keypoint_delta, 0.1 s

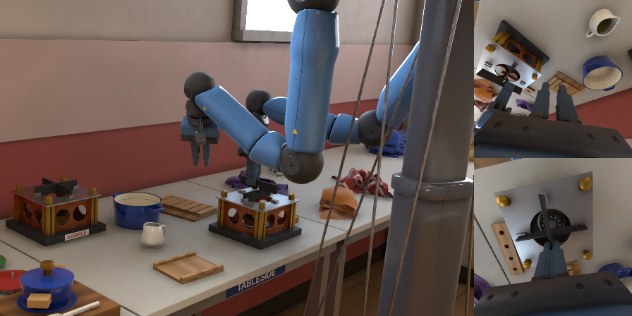R 78 461 1710, 0 100 0, -65 0 -76, 3. L -66 385 1603, 5 91 42, -99 0 12, 17. Base. Camera 613, 2 23 97, 100 -7 0

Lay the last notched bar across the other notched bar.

R501504500497501496503501503 L500500500 B500500500
